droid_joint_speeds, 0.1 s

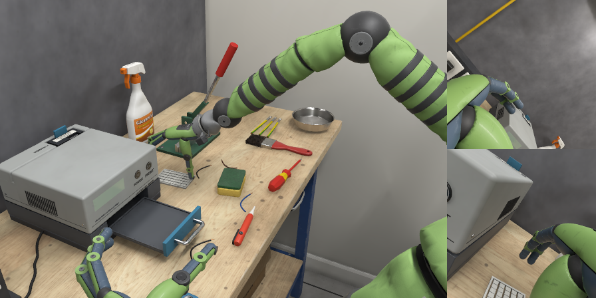R joints -21 51 -25 85 -13 -6 11, 843 -157 45, 28 3 -96, 95 10 28, 118, tips 15 -26 142, 23 108 144, 6 107 144. L joints 45 3 2 131 95 72 -62, 503 351 297, 37 -93 1, -93 -37 -3, 118, tips 15 27 141, 23 -110 144, 6 -110 144. Torso joints 478. Camera 237 673 671, 41 -77 -49, -89 -46 0

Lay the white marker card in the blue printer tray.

[0.00, 0.01, 0.00, 0.00, 0.00, 0.00, 0.00, 0.00, 0.000, 0.000, 0.000, 0.000, 0.000, 0.000, 0.000, 0.000, 0.000, 0.00, 0.00, 0.00, 0.00, 0.00, 0.00, 0.00, 0.00, 0.000, 0.000, 0.000, 0.000, 0.000, 0.000, 0.000, 0.000, 0.000, 0.000]
